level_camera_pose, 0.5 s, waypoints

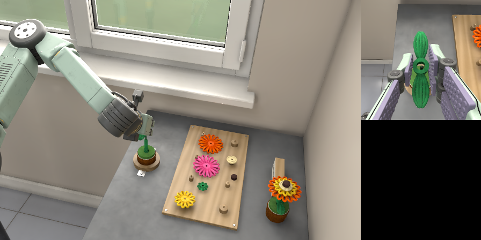R -79 671 775, 17 70 69, 97 -1 -23, 21. Base. Camera 822, 2 64 77, 100 -4 0
R480668444517570569597499477021 B500500500

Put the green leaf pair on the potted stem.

R480678444517571569597499477015
